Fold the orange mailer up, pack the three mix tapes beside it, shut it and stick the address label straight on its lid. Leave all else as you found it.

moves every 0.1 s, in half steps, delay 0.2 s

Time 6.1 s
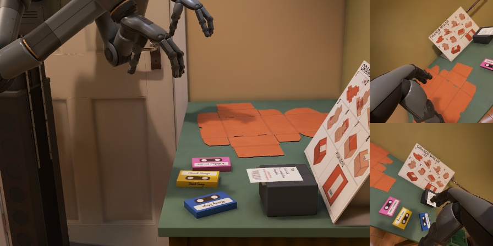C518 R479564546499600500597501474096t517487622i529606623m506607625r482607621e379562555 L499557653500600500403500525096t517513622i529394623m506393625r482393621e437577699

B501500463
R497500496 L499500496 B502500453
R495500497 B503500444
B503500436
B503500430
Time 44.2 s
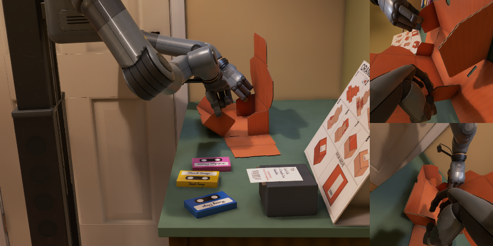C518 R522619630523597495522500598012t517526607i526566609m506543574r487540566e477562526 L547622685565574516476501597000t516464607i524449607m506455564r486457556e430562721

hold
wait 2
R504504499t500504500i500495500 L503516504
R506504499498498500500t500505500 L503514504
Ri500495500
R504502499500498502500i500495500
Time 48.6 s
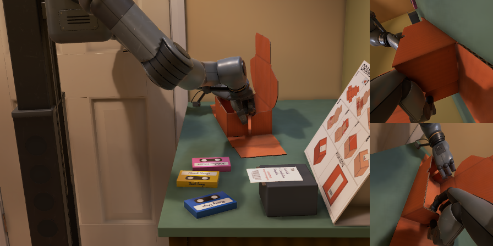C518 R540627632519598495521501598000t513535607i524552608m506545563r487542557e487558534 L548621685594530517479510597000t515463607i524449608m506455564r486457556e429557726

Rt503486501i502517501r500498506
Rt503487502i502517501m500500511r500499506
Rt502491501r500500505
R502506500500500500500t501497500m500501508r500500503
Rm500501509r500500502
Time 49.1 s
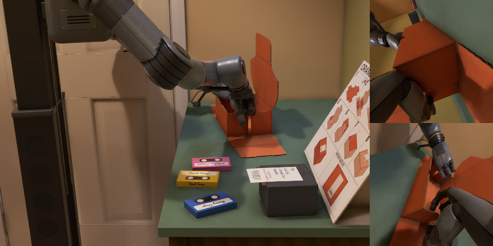C518 R540627633520598495521500598022t517519608i526572609m506543570r487540564e488558534 L548621685594529517479510597000t515463607i524449608m506455564r486457556e429557726

Rt500500499m500501509
hold
R502502500
R506490499m500501504
R519466492502502500500m500501504
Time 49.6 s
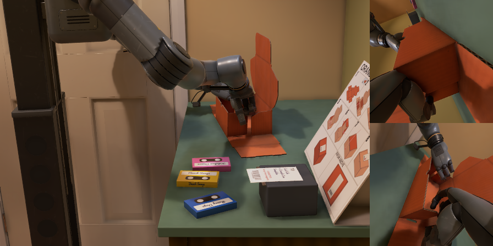C518 R540626633520598496521500598025t517518607i527575609m506544578r487540566e488558534 L548621685594529517479510597000t515463607i524449608m506455564r486457556e429557726

R533444481506506501500m500500497
R540454443517516503500m500499494
R542476404525526503500
R537506385525524501500m500499497
R531528386518518500500
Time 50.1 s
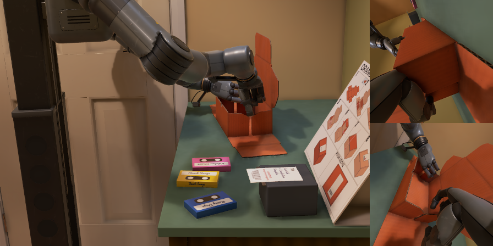C518 R547616624519598503529492595025t517518607i527575609m506544577r487540567e488554527 L548621685594529518479510597000t515463607i524449608m506455564r486457556e429557726

R522544396m500500499
R515554407502504502500
R511546431
R509530451
R506516476
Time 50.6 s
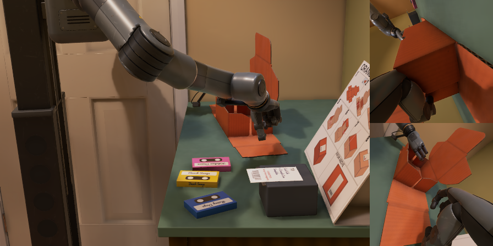C518 R552625595519597512540481590025t517518607i527575609m506544575r487540567e478548511 L548621685594529518479510597000t515463607i524450608m506455564r486457556e429557726

hold
hold
hold
hold
hold
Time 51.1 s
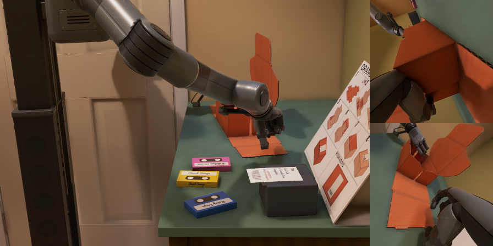C518 R553628591519597512540482590025t517518607i527575609m506544575r487540567e479545509 L548621685594529518479510597000t515463607i524450608m506455564r486457556e429557726

R500502502
R498502502
R499500504
hold
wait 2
R505518503502498500500 L497520505
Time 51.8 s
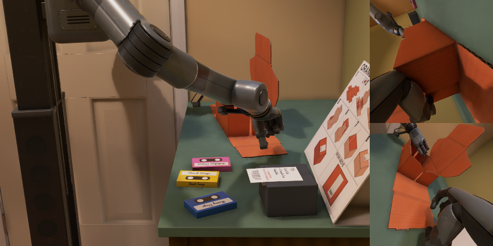C518 R553628591519597512540482590025t517518607i527575609m506544575r487540567e478545509 L548621685594529518479510597000t515463607i524450608m506455564r486457556e429557726

R509534504 L497522505
R509542504502498498500
R509544506502498498500
R507534513
R503518518
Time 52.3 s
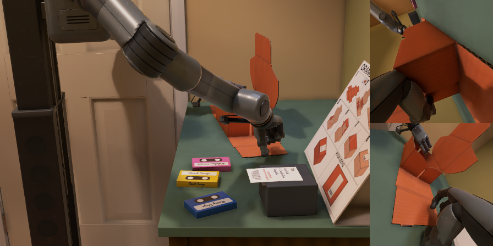C518 R554635592520597513538480590025t517518607i527575609m506544575r487540567e481546512 L548621685594529518479510597000t515463607i524450608m506455564r486457556e429557726

R498512519
R498512519
Rt502499502
R498512511
Rt503500502 L499522504
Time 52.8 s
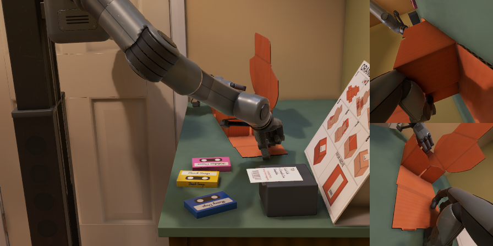C518 R554637594521597513538480590026t515517607i527575609m506544575r487540567e481549515 L547621685594529517479510597000t515463607i524450608m506455564r486457556e429557726

R498512511t504500501
hold
R500514510t505501501
hold
R498514511t505502501
R498512509t505502501
R498508511t506502501
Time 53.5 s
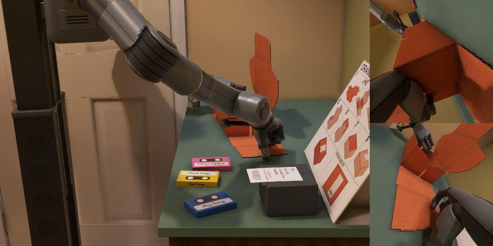C518 R554637595521597512538480590026t516516608i527575609m506544575r487540567e481549515 L547621685594529518479510597000t515463607i524450608m506455564r486457556e430557726

R496500511t506503501
R496492513
R497484515
R499474515506500499500t504505499
R499470516510500498500t503506498
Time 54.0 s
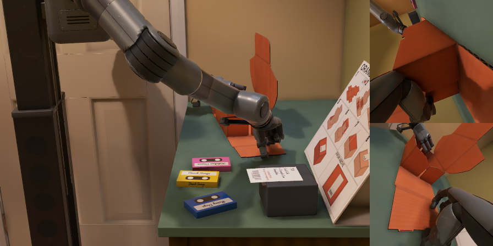C518 R554636595520597513538480590028t518515610i527575609m506544575r487540567e481549515 L548621685594529518479510597000t515463607i524450608m506455564r486457556e429557726

R498466521511500496500t503507497
R497460527515500495500t503508497
R496456533519500494500t503508497
R494454542521498494500t503508497
R489458557523490491500t503508498
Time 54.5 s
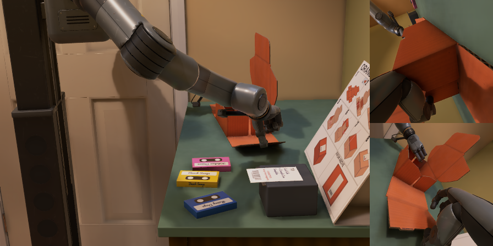C518 R553626597524595522536471588027t518515608i527575609m506544575r487540567e479547511 L548621685594529518479510597000t515463608i524450608m506455564r486457556e429557726

R485468570524482489500
R486486574520480490500
R488504565513480491500t502500501
R488518541493484493500t500497502
R489526516475490495500t499495503
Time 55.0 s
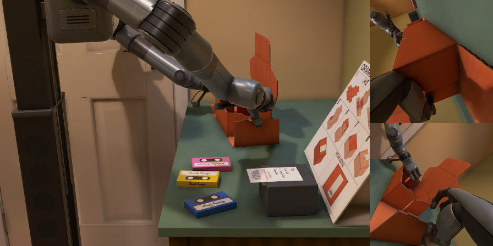C518 R551616614528586542521451585018t520525605i527575609m506544575r487540567e490535513 L547621685594529518479510597000t515463608i524450608m506455564r486457556e429557726

R496518501471496496500t499495502 L498522500
R502512491475500497500t499496502
R507506493485502499500t499496501
hold
Rt499499500
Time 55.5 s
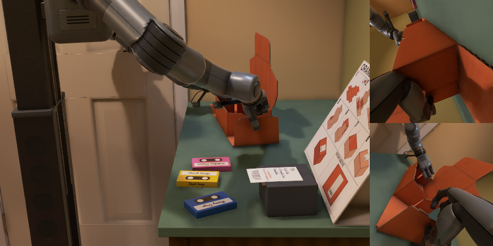C518 R548620615529592526514469594024t519518608i527575609m506544575r487540567e485546515 L547621685594529518479510597000t515463608i524450608m506455564r486457556e429557726

L496522503
hold
hold
Rt499501499
R505504503
hold
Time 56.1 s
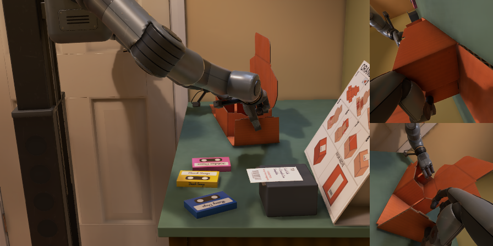C518 R549620615530592526515469594026t518516608i527575609m506544575r487540567e484547515 L548621685594529518479510597000t515463608i524450608m506455564r486457556e429557726

hold
R504502501
Rt500501500
R502502502498500500500t501500500i499495500
R500504500496500499500
R498506498494502499500i499495500
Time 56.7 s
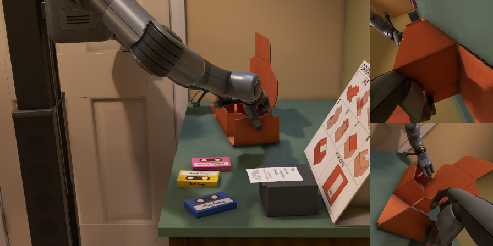C518 R549621615530592526515469594026t517517607i527575609m506544575r487540567e484547516 L548621685594529518479510597000t515463608i524450608m506455564r486457556e429557726

R498506498494502499500i499495500
R500504498494502499500i500495500
R500504498493500497500i500495500
R500504498493500497500i500495500
R500506498492502500500i500495500
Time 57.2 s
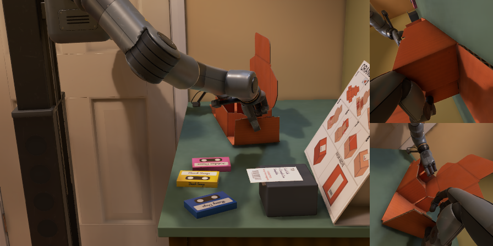C518 R548621614531593520515474595021t517517608i526566609m506544575r487540567e481550516 L548621685594529518479510597000t515463608i524450608m506455564r486457556e429557726

R500506500492502500500i500495500
R498504500494502499500i500495500
R498506498494502499500i500495500
R500504498493502497500i500495500
R502504498i500495500
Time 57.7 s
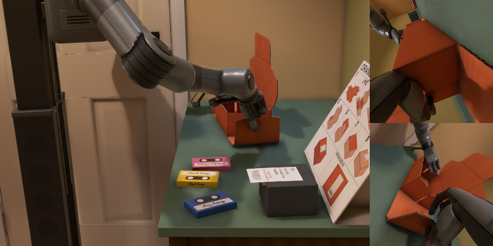C518 R547622613533593514516480597018t517517608i525559609m506544575r487540567e479553516 L548621685594529518479510597000t515463608i524450608m506455564r486457556e429557726

R502504500498500500500i500495500
R502502502498500500500t500505499i500497497m500500499r500500499
Rt501511498i500493494m500500497r500500497
Rt501517496i499489491
Rt501515496i499490493m500500497r500500497
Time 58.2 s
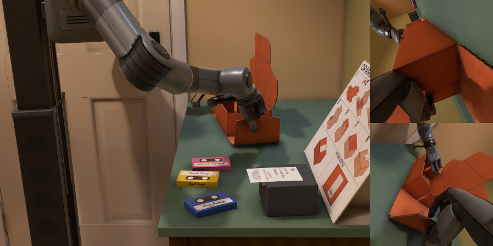C518 R546622612534593511516483597011t517520607i524551607m506544574r487540566e477554516 L548621685594529518479510597000t515463608i524450608m506455564r486457556e429557726

Rt501514496i499489495m500500497r500500497
Rt502517493i499488494r500500497
R505502505t502517492m500500497r500500497
Ri499488491m500500497r500500497
Ri499488489m500500497
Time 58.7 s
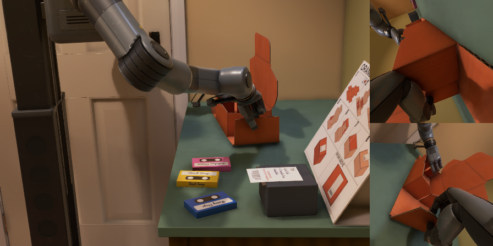C518 R546622612534594510516483597000t518529609i524544605m506545570r487541561e477554516 L548621685594529518479510597000t515463608i524450608m506455564r486457556e429557726

Rm500500497r500501498
R505500503
R504490509498500500500m500500497r500501499
R503476516494500501500
R503458526490500502500i499487489m500500497r500501499
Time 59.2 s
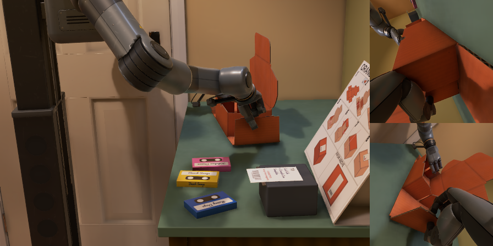C518 R546622612534593511516483597000t517529609i524544606m506545567r487541558e477554516 L548621685594529518479510597000t515463608i524450608m506455564r486457556e429557726

R501448536488500502500
R500450551484500503500
R497458560480500504500
R497468568478500504500
R496480574478500504500
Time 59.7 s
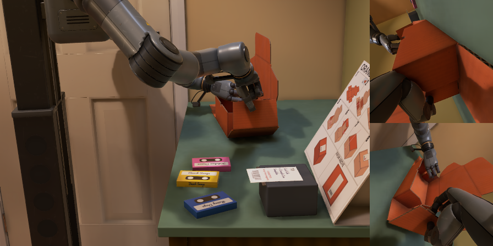C518 R545610620532595499516495599000t517529609i524544606m506545563r486542557e482553520 L548621685594529518479510597000t515463608i524450608m506455564r486457556e429557726

R496492574478500504500
R498500574480500504500
R500506563484500503500t505517490i499485486
R501508549488500502500
R503510528
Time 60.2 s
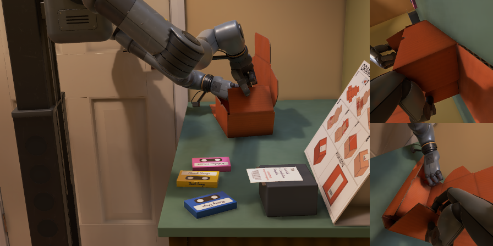C518 R543606638529594480516516597000t515530608i524545607m506545563r486542557e495553539 L547621685594529518479510597000t515463608i524450608m506455564r486457556e429557726

hold
hold
hold
hold
R509508484506498501500t503510495i499490491
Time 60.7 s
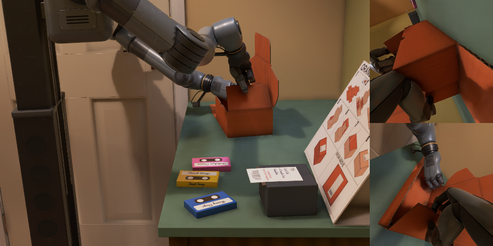C518 R542606643529593476516520597000t515530608i524545607m506545563r486542557e497553547 L547621685594529518479510597000t515463608i524450608m506455564r486457556e429557726

R513506465512498500500t501502500i500498499
R518506446518498499500t500499500i500500501
R520504433524498497500t500498500i500501501
R518508427526500497500t500498499i500501500
R516508428528502499500t500497499i500503500
